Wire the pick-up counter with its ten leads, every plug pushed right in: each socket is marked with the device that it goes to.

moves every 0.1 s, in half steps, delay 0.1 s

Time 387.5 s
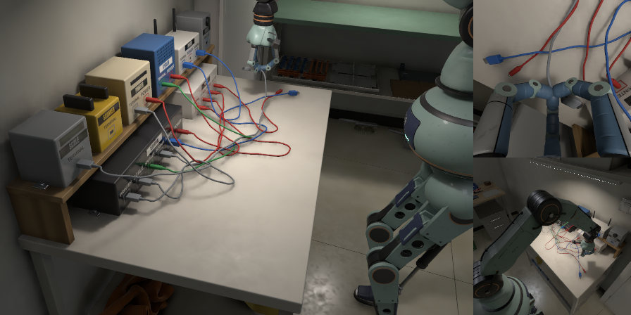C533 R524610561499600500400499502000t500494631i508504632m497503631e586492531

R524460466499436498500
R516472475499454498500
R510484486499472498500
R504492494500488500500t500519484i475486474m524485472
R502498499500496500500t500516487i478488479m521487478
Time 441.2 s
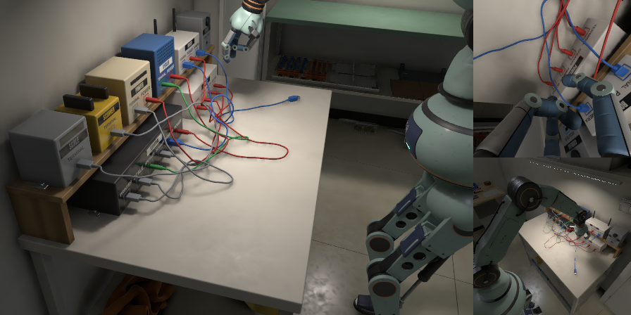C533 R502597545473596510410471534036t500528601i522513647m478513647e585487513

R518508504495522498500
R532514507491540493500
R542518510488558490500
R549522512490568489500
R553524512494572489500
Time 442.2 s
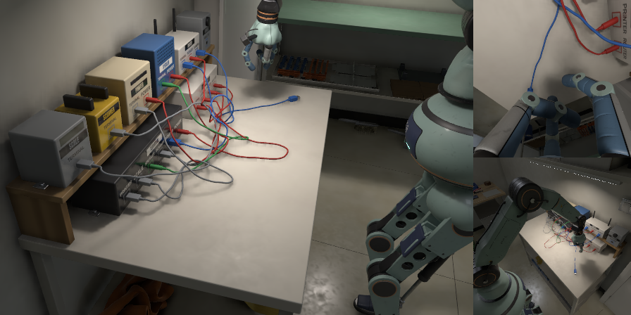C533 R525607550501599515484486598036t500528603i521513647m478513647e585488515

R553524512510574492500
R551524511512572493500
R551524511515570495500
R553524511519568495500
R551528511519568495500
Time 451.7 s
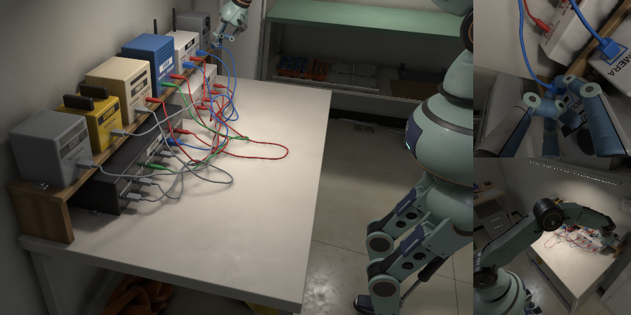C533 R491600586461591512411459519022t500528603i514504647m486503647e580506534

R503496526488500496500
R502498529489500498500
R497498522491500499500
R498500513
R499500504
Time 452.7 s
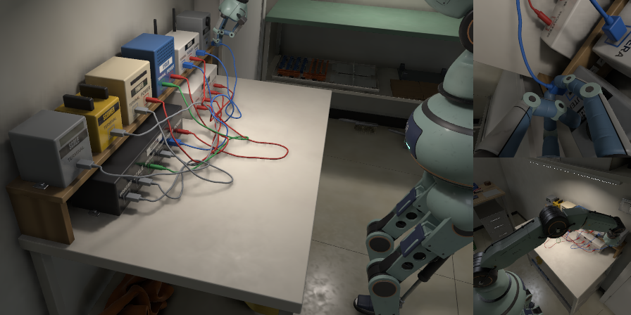C533 R490599591463593504410463521022t500528603i514504647m486503647e579513539

R492500503
R494500502
R494500502
R492500503
R491500503
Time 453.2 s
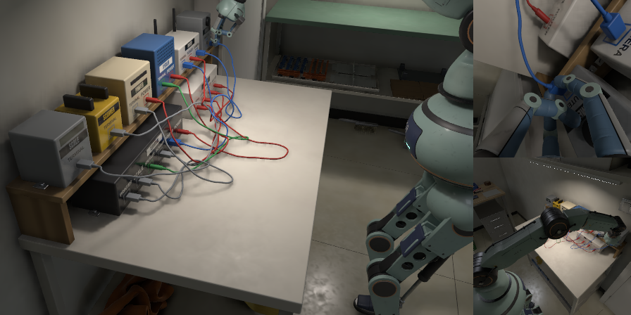C533 R489599592463593504409463520022t500528603i514503647m486503647e578515540

R484500504
R477500506
R475502507501500502500
R475502507
R481500505t500500495
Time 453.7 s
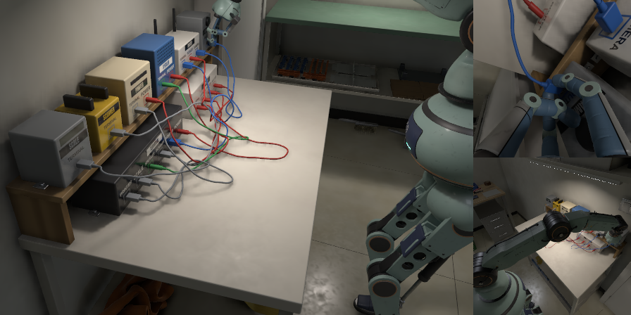C533 R485599593462593504410462520020t500526604i514500646m487501646e576521541

R488500502t500500492
R497498499t500501491
R506498498t500502490
R506498498t500503487
Rt500503486m514500495
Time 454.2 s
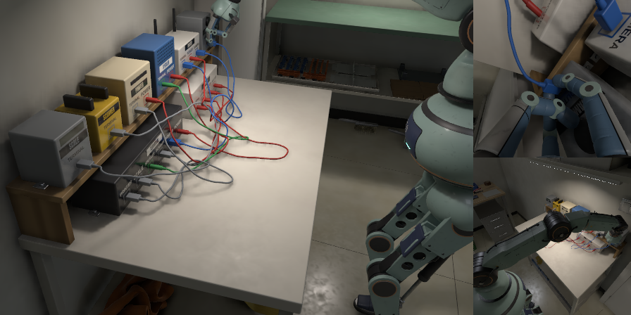C533 R485599593462592504410462520020t500525599i514502647m486503647e576520540

hold
Rt500503505
Rt500504506i505504500m496503500
Rt500505505i511506499m489506498
Rt500503497i511505498m489505498
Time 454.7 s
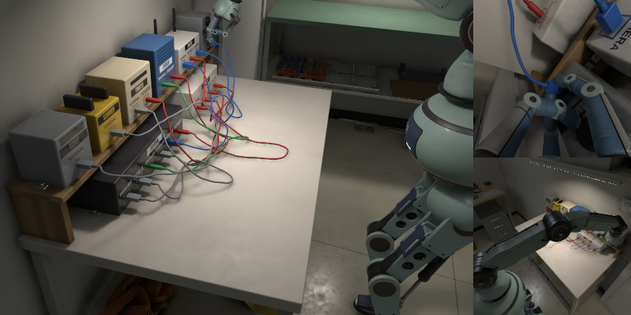C533 R486599593461592504410461520027t500528602i518506647m484506646e576519540

R494500500499500498500t500500493i511505499m488506499
Rt500497496i503501501m495502501
Rt500496497i498499501m500500501
Rt500496497i496498501m503500503
Rt500498494m506502503
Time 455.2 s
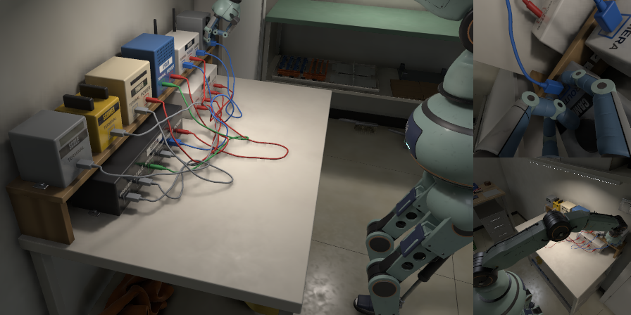C533 R485599593462592504410462521034t500524600i524508647m475507646e576519540

Rt500500491m507504503
Rt500504491m507506502
Rt500505501m504506500
Rt500504509m500506498
Rt500503516m493506497
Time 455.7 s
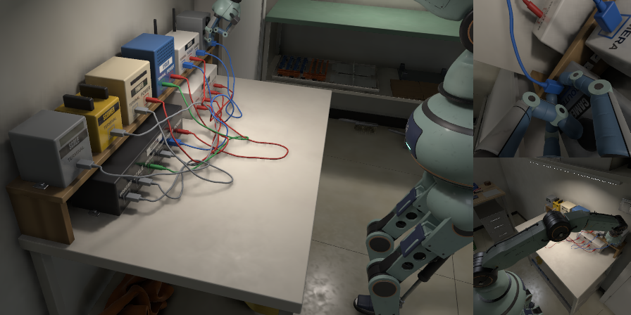C533 R485599593462592504410462521032t500527592i522507647m483511648e576519540

R498502501499500498500t500500522m488503497
R504506499500504494500t500498523m486499496
R511510496502506489500t500495525m494496499
R521510492502508487500t500498507i499501500m503497501
R527502492503508490500t500501491i499503500m507500502
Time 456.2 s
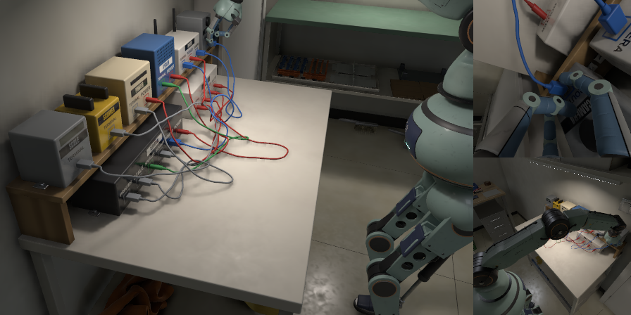C533 R488600592466594507409465524038t500525619i522508647m471511645e577516539

Rt500503485i499504500m507501502
R506500498t500502488m505501501
R500500500499500498500i500502500
R500500500
Rt500500499
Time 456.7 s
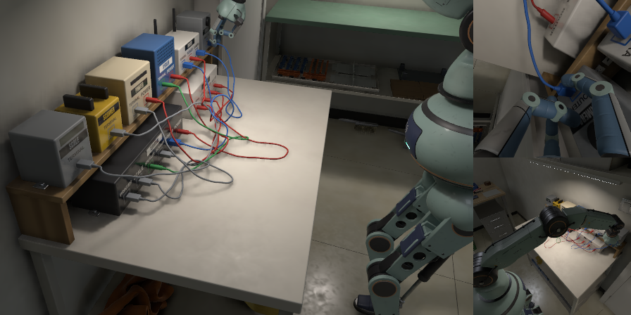C533 R491600592469595508409468525036t500529603i521512647m478512647e577514538

Ri491496500m508496500
Ri487493500m512494500
Ri487493499m513493500
Ri489494498m511494498
Ri485492495
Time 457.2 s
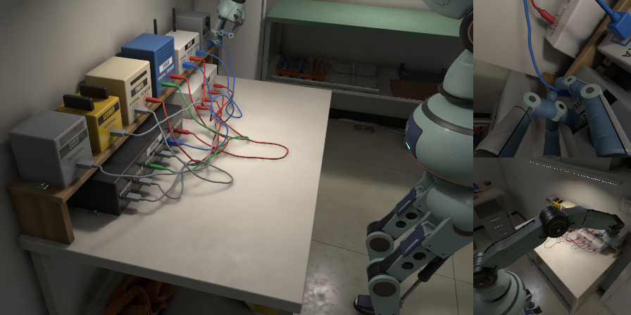C533 R491600591469595508409468525018t500529602i509505647m490506647e577514538

Ri484492493m507496497
Ri482492491m510495495
Ri481492489m515494493
Ri482494488m519494491
Ri484497489m523494488
Ri486500491m525495486
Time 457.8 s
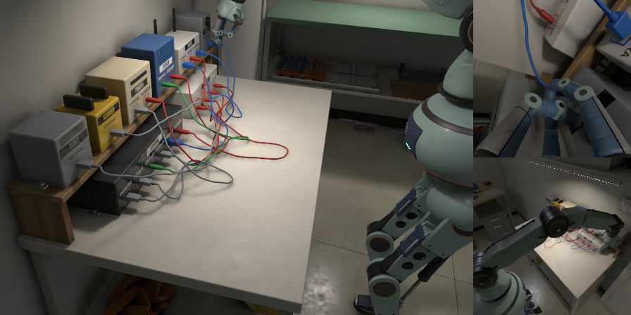C533 R490600592469595508409467525014t500529602i506502647m491503647e577514538

hold
hold
R496502499
R489502500
R485502501
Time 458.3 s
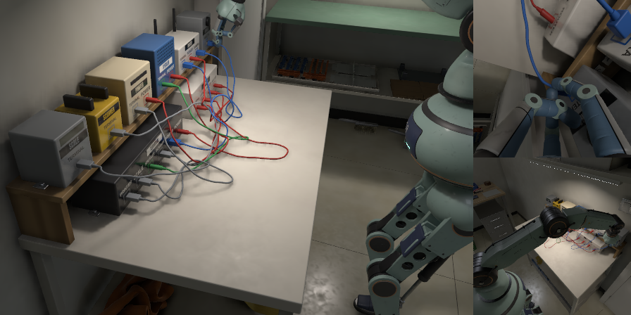C533 R490600592469595508409468525014t500528603i509501646m493502647e577515538

R484502502
R484502502i495505500m502503499
R482502502i491510500m503508499
R478502504i488516500m504514499
R476502504i489516500m508518498
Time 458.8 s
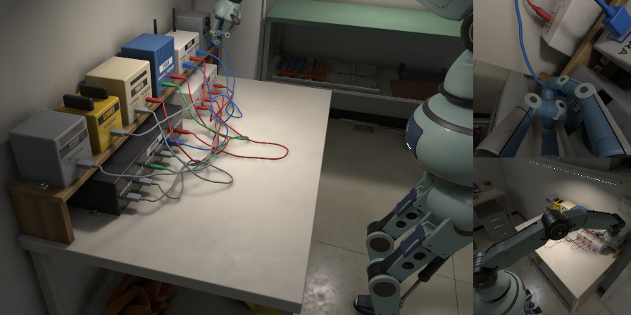C533 R488600592470595508409469525015t500529602i507496645m490497645e575520539

R475502507i491518501m509517499
R474502510i493519501m511516500
hold
hold
R492502503
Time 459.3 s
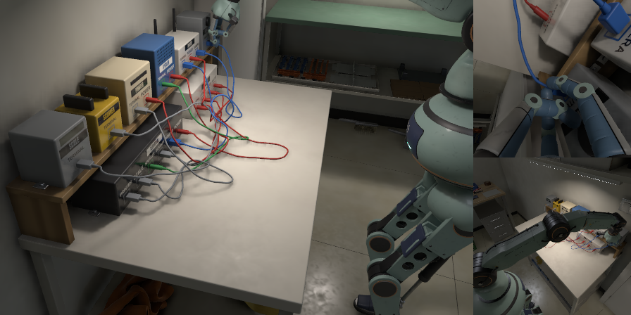C533 R487600592470595507408469526016t500528603i508494644m491496644e574522539

R506502498
R508504497
R502502499
hold
Ri495497497m506496497
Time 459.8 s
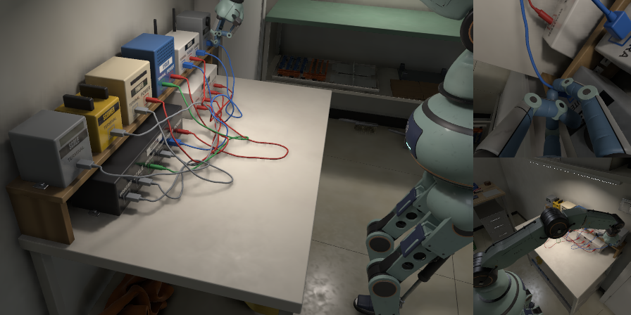C533 R490600591469595508409468525017t500529602i508505647m491506647e576516538

Ri492495495m510493496
Ri490494493m513491494
Ri504503498m500500498
Ri509509499m491509499
Rt500500499i507512499m492511499
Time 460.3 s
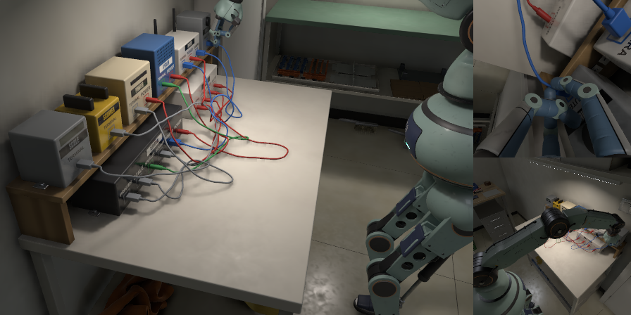C533 R489600592469595508409468525017t500528603i511503644m490502645e576516538

Ri507513499m492512499
Ri511514500m492512498
Rt500500501i514512503m489510499
Rt500500501i505500503m494501502
Ri498494502m499496503
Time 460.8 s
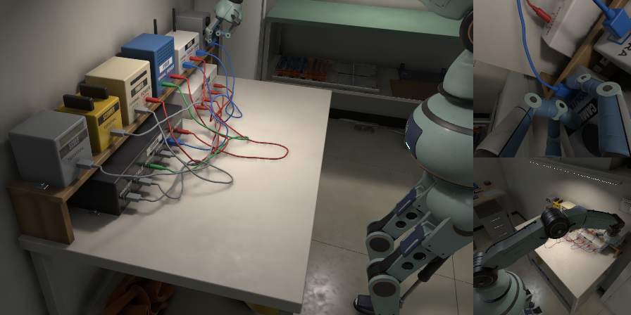C533 R489600592469595508409468525045t500529602i527520646m477517644e576516538

Ri494492500m503494502
Ri495495500
hold
hold
R504492499t500477520i509505488m491505489
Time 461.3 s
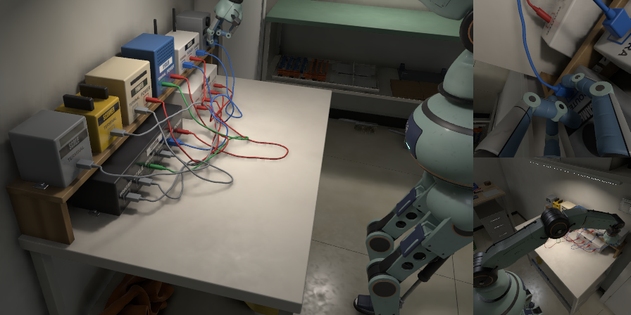C533 R489600592469595508409468525034t500529602i520512647m480512646e576516538

R512484498t500449534i512507492m488507493
R533478492t500440532
R557478486
R582480479t500477505
R597484475
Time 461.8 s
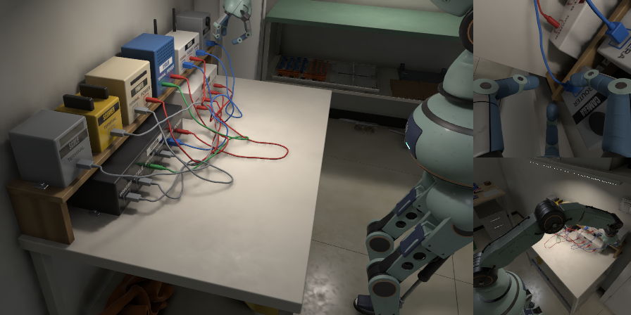C533 R500595589468594509409467525056t500466639i532518639m468518639e583502535

R607484472
R609484471
R613480472
R613478472
R611478470
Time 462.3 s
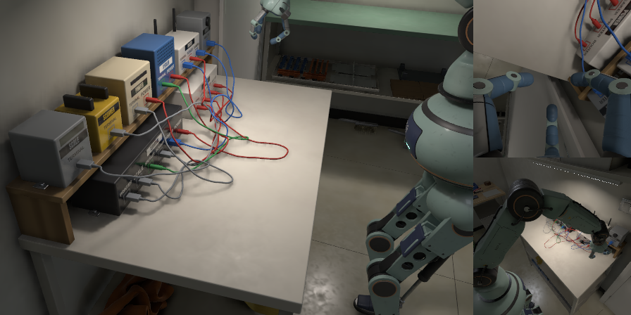C533 R530590581468594509409467525058t500463639i532519639m468518639e601480527

R605478472
R580484479
R551490488
R523496494
hold
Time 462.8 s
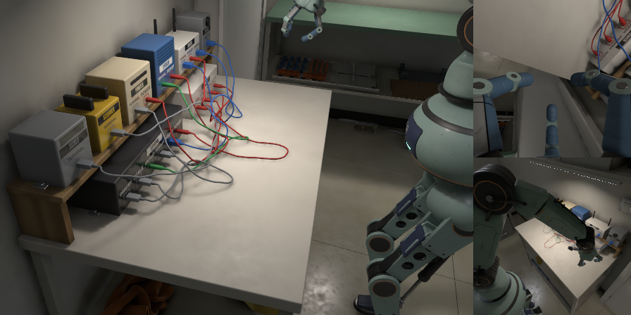C533 R549586575468594509409467525058t500463639i532519639m468518639e613472520

hold
hold
hold
hold
hold
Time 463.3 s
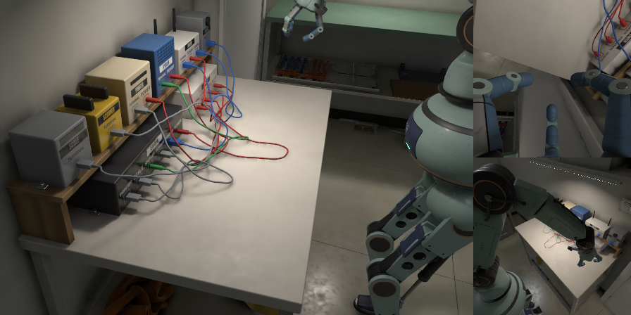C533 R549586575469595508409468525058t500463639i532519639m468518639e613472520

hold
hold
hold
hold
hold
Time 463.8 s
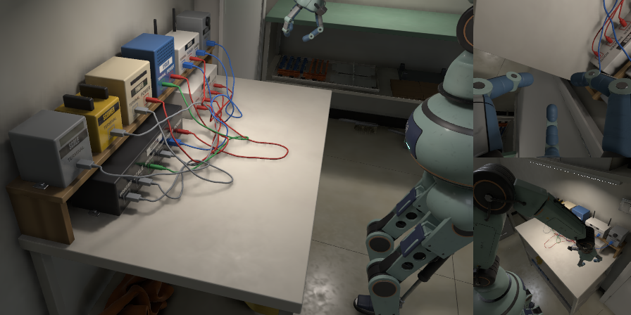C533 R549586575469595508409468525058t500463639i532519639m468518639e613472520

done
